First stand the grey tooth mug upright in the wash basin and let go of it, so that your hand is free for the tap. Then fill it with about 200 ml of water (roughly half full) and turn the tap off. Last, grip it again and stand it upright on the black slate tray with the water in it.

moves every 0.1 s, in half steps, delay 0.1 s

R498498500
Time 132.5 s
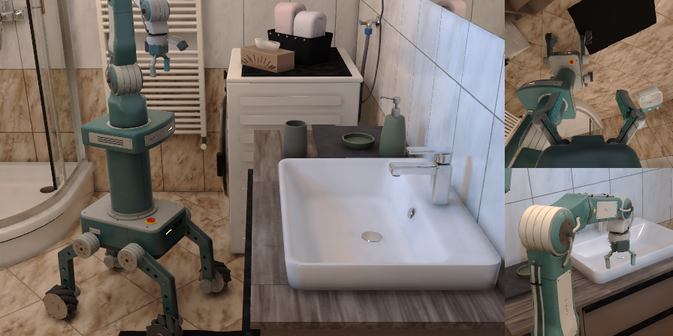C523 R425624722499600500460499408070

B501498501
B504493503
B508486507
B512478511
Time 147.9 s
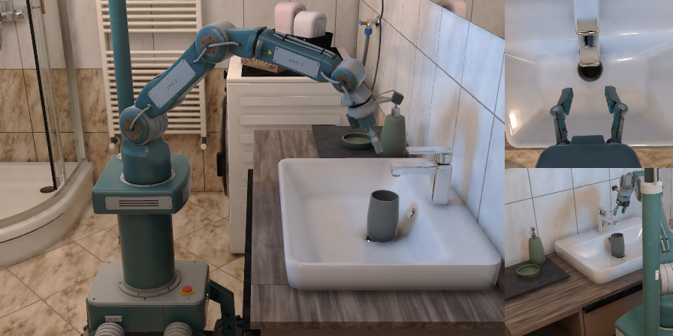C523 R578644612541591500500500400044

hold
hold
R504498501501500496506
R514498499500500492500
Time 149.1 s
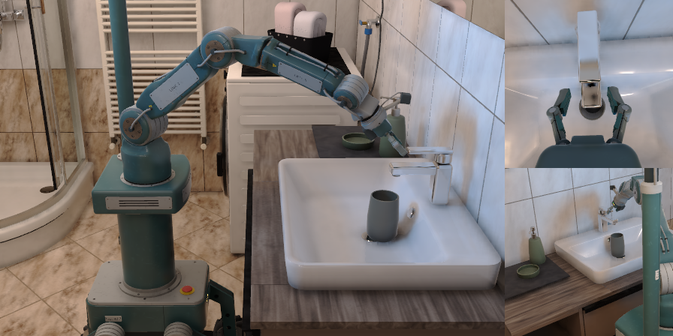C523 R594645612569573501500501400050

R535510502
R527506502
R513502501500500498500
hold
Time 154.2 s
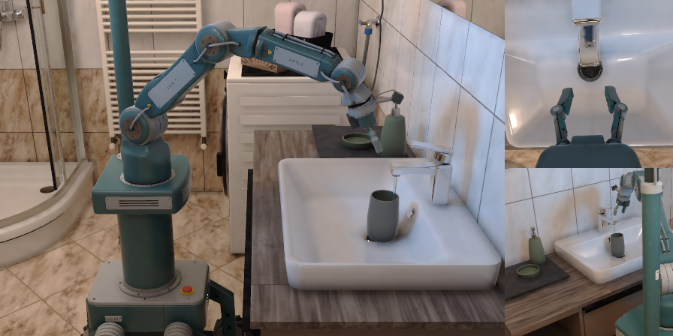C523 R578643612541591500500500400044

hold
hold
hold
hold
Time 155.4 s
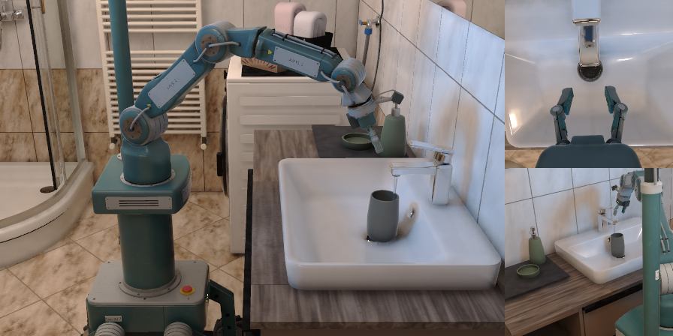C523 R578643612541591500500500400044

hold
hold
hold
hold
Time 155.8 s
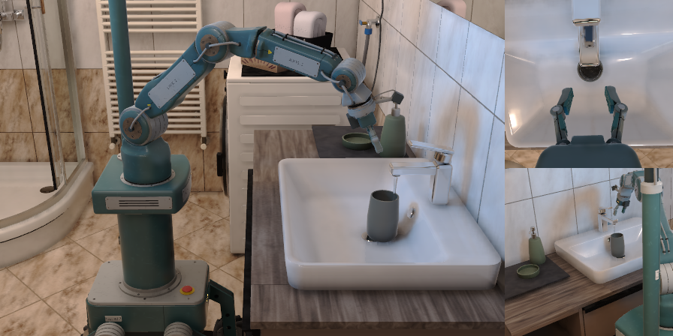C523 R578643612541591500500500400044

hold
hold
hold
hold
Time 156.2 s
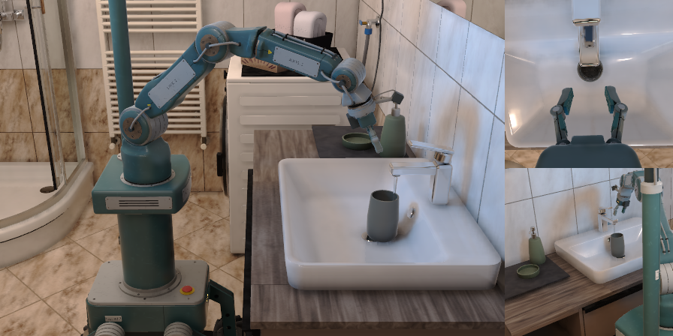C523 R578643612541591500500500400044

hold
hold
hold
hold
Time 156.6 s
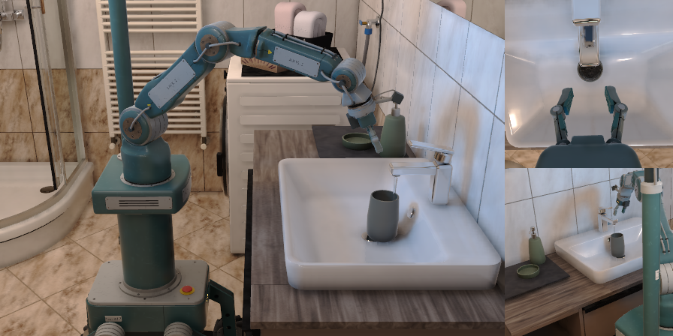C523 R578643612541591500500500400044

hold
hold
hold
hold
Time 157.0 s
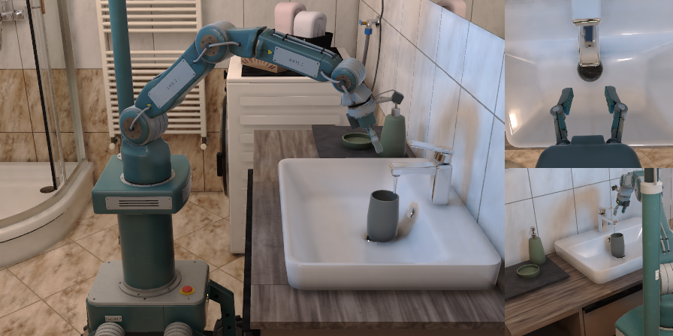C523 R578643612541591500500500400044

hold
R510490500499500496468
R525482500500500490500
R543470500500500482500
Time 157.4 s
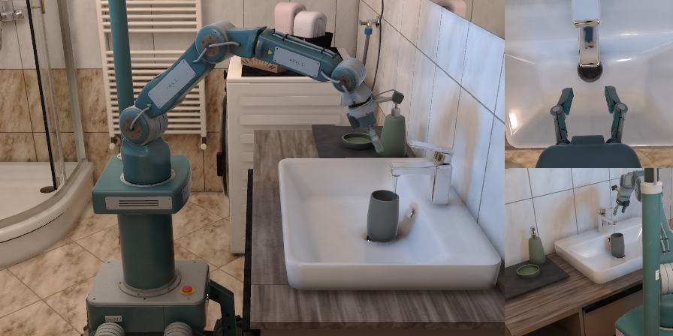C523 R579643611542591500500500400042

R560460500500500475500
R574460501500500473500
R578466500500500475500
R564490501500500484500
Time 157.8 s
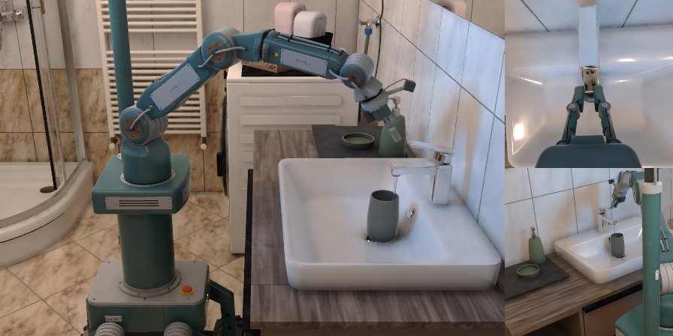C523 R591636611556583500500500400012

R542516502
R521528501
R504528499
R496526499
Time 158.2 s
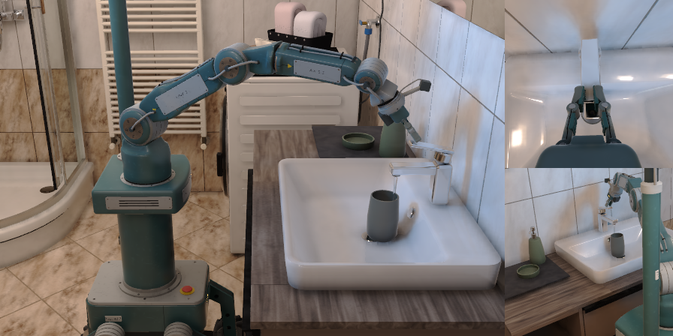C523 R602638612561579500501500400012

R496526501
R498514500
hold
hold
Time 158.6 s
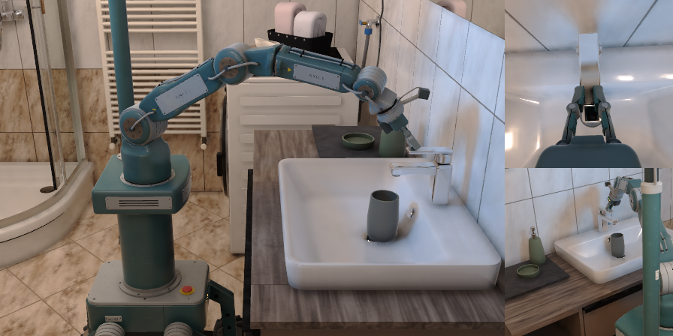C523 R602642612562578500501500400012

hold
R486496501500500502538
R471490501500502502500
R445492495498506500500
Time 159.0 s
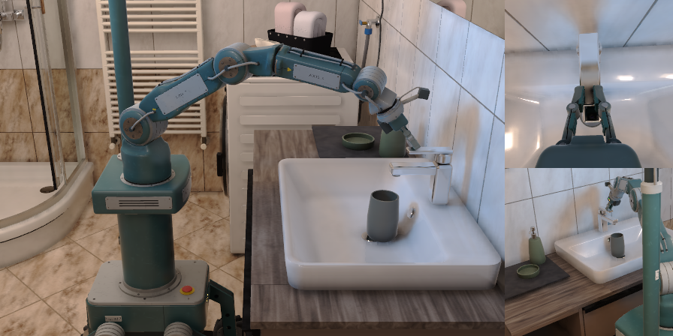C523 R601642612562579500501500400014

R422502492496508501500
R409522491495512503500
R413542488495516505500
R435564485495518505500
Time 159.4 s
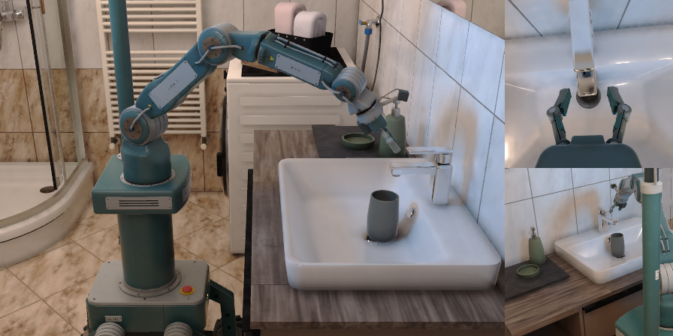C523 R586644610561579495494497400050

R459582483493520506500
R482588486493518506500
R495582489495516503500
R502562491497512503500
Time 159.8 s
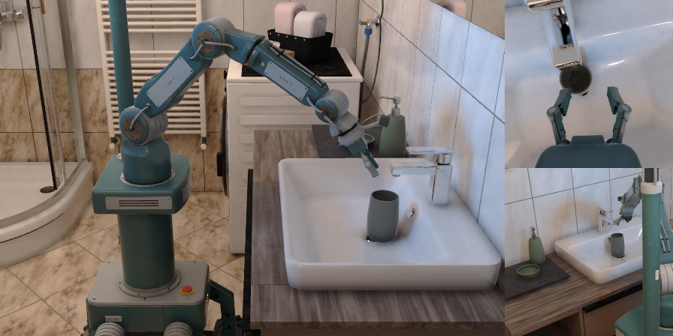C523 R577664606556581482479492402050

R501538494497508503500
R499516496
hold
hold
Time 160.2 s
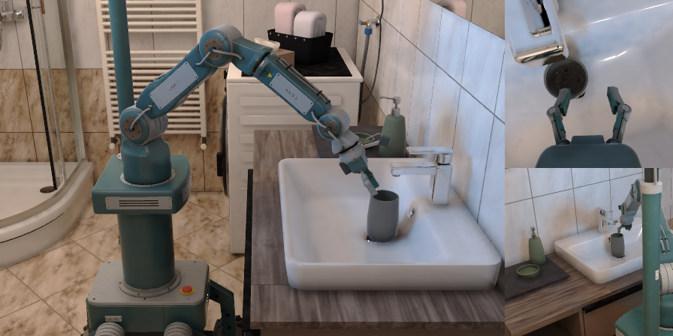C523 R577671605553581477475490404050

hold
hold
R506510499
R516524496
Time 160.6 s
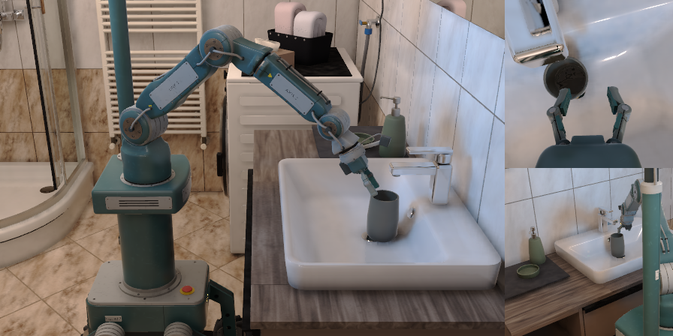C523 R577671605553581477475490404050

R521536495
R523540494
R521538495
R518530498
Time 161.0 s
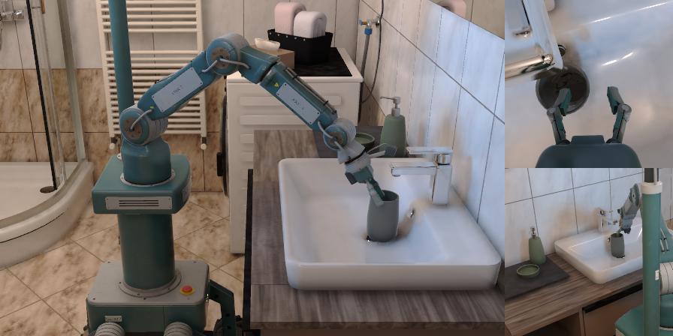C523 R582679604553582477475490404050

R508514500
R500502500
hold
hold
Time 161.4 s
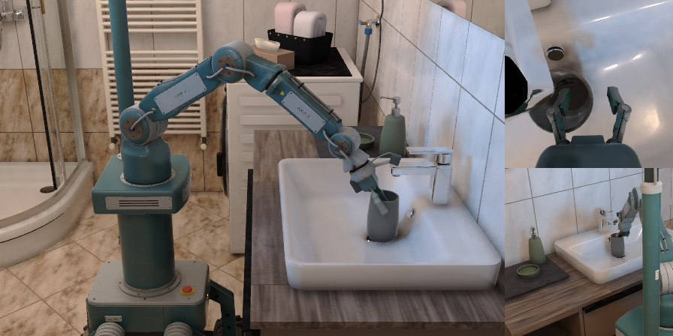C523 R584684603553581477475490404050

R498496500500500500460
R498496500500500500460
R498496500500500500460
R498496500500500500466
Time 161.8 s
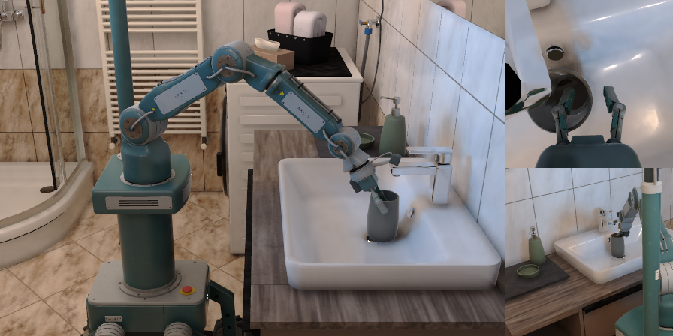C523 R584683603553581477475490404033

hold
hold
R498498500
hold
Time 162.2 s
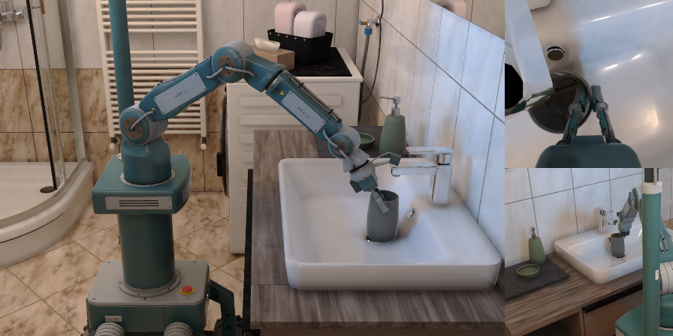C523 R584683603553581477475490404007

hold
R492490500
R480480501
R463474501
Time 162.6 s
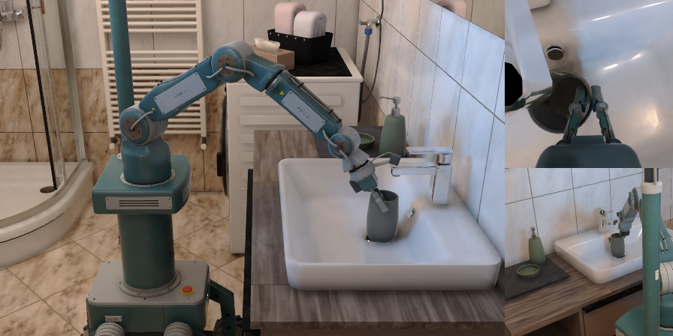C523 R584683603553582477475490404007

R447472502
R439464510502498500500
R440452523502496500500
R454440542500490500500
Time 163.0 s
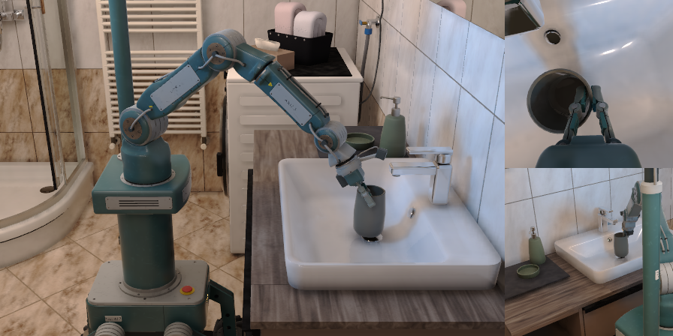C523 R574679604553582478476490404007

R471430558500484500500
R481424566502482500500
R483424568502482500500
R486424571500482498500
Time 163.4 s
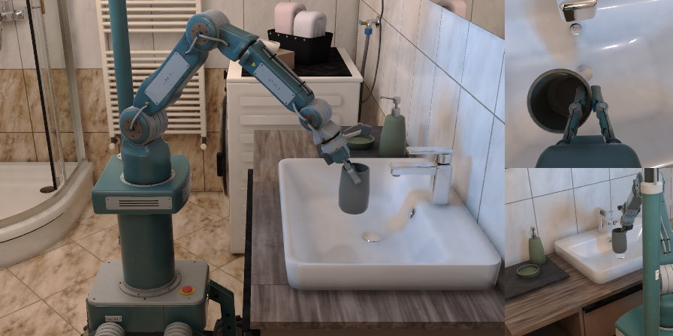C523 R566666615555582483485490402007

R487428573500482498500
R490436580502482500500
R496446585502482500500
R501460592502482500500
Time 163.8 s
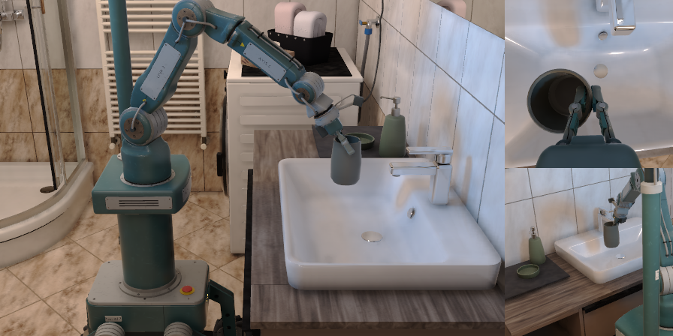C523 R563651631557582491499490401007

R507474597500484500500
R509484599500484500500
R511490598502484500500
R513494598502486500500
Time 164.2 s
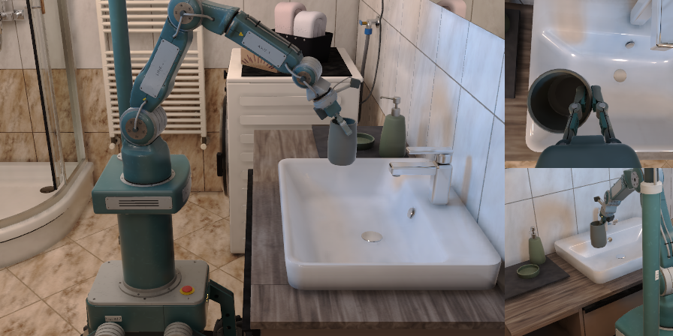C523 R565646651558582497511489401007

R515494597502486500500
R512494596502486500500
R512494596502486500500
R512498592502486500500
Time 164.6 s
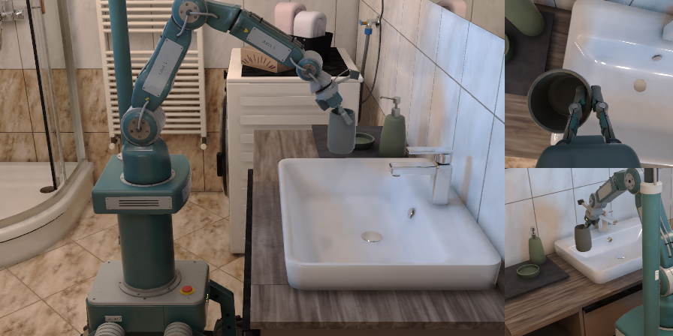C523 R568646673558582504521490403007

R511504590500486500500
R509514582500486500500
R508522576502488500500
R507530566502490500500
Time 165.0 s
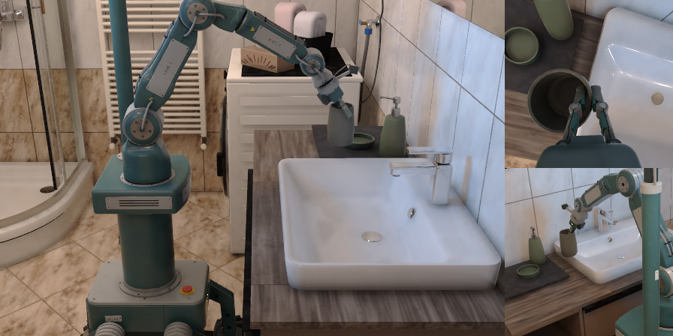C523 R571648692557582510531489406007

R508534560502490500500
R506538552502492500500
R503538547500492500500
R502536543500492502500
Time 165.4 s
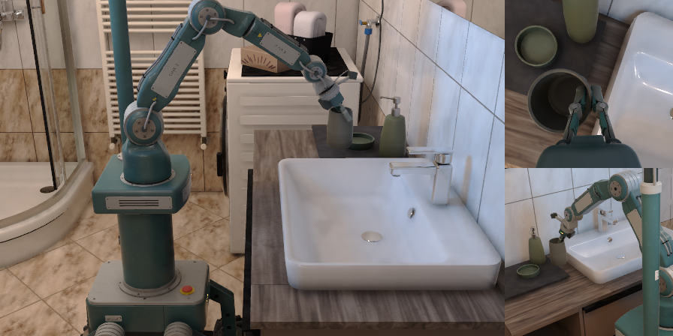C523 R573657706557581514537490408007

R503534538502494501500
R500528527502496500500
R498520511
R499514502
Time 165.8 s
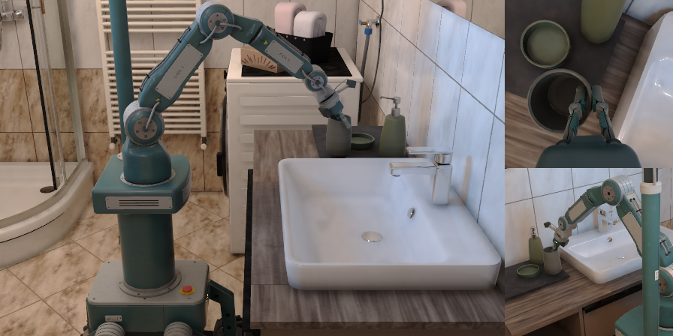C523 R574666715556581517542490410007

R498510499
R498504499
hold
hold
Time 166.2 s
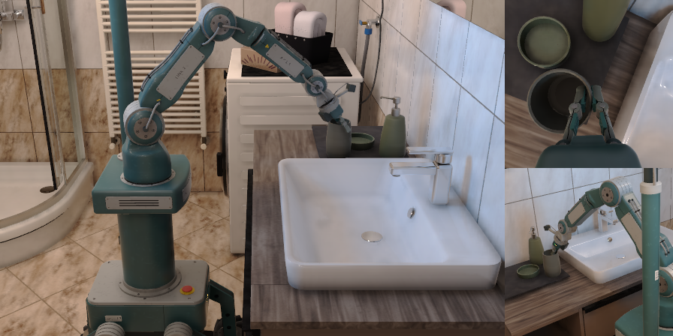C523 R574669715556581517542490410007

R498500499500500500540
R498500499500500500540
R498498499500500500540
hold
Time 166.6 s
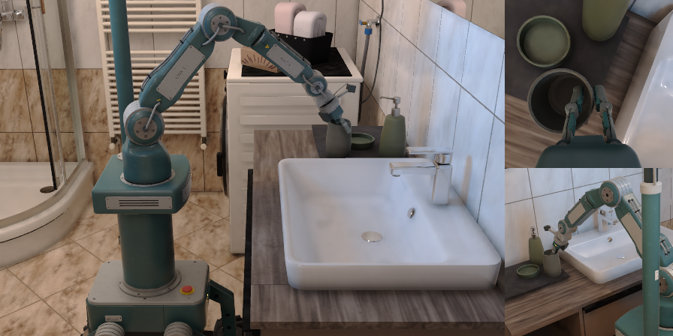C523 R574669715555582517542490410031

hold
hold
R495492497
R486482495
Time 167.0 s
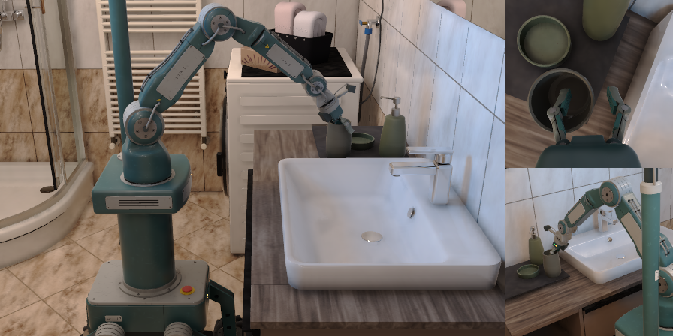C523 R574669715555582517542490410049

R477464491
R467446489
R462430488
R462420486
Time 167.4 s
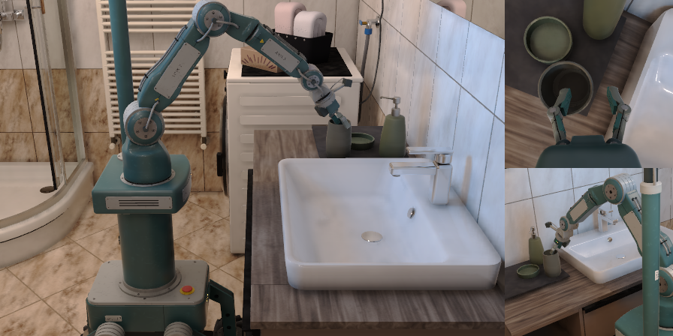C523 R570662714556581517542490410049

R466416487
R471420490
R475432491
R484452494
